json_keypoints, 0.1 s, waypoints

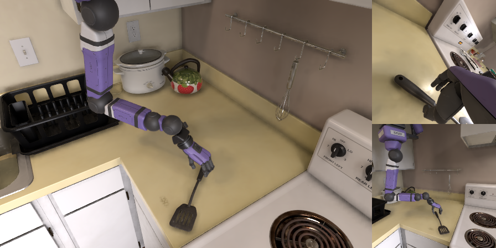R 286 -194 52, -1 -2 -100, 84 -55 0, 46, tips 15 17 122, 22 78 124, 4 78 123, -12 78 120, -28 80 106. Base. Camera 66 -903 850, 18 77 -61, 97 -23 -1
{"arm": {"points": [287.4, -192.2, 171.5, 258.2, -176.2, 51.7, 313.3, -212.0, 51.5], "thumb": [15.4, 17.4, 121.9], "index": [21.6, 78.0, 123.5], "middle": [3.7, 78.4, 123.3], "ring": [-12.4, 78.1, 119.9], "little": [-27.6, 80.2, 106.4]}, "base": [0.0, 0.0, 0.000]}

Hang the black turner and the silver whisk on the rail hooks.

{"arm": {"points": [288.1, -192.5, 149.7, 260.0, -176.7, 29.5, 315.3, -212.9, 29.9], "thumb": [15.2, 16.6, 121.8], "index": [21.5, 78.2, 123.3], "ring": [-12.4, 78.3, 119.9], "little": [-28.3, 79.9, 107.0]}, "base": [-0.2, 0.0, 0.000]}
